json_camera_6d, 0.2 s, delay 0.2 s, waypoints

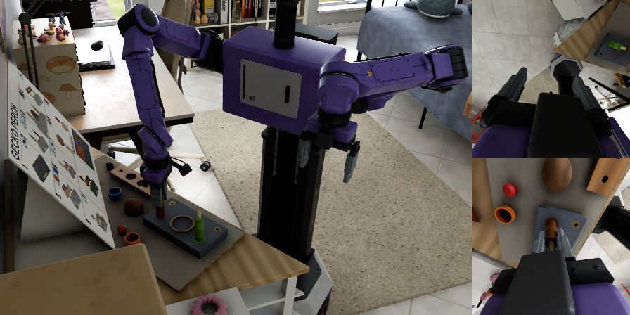R -217 118 1424, -4 83 56, 24 -54 81, 24. L 199 23 1118, -2 81 58, -86 -31 41, 94. Base. Camera 1006, 3 -83 -56
{"right": {"position": [-0.217, 0.118, 1.424], "rotation": [-0.970, -0.164, 0.179, 0.241, -0.540, 0.807], "gripper": 0.024}, "left": {"position": [0.199, 0.023, 1.118], "rotation": [-0.516, 0.489, -0.704, -0.856, -0.315, 0.409], "gripper": 0.094}, "base": [0.000, 0.000, 0.000]}

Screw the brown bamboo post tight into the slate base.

{"right": {"position": [-0.217, 0.118, 1.423], "rotation": [-0.963, -0.179, 0.200, 0.266, -0.535, 0.802], "gripper": 0.039}, "left": {"position": [0.199, 0.022, 1.118], "rotation": [-0.515, 0.493, -0.701, -0.857, -0.316, 0.408], "gripper": 0.094}, "base": [-0.001, 0.000, 0.000]}
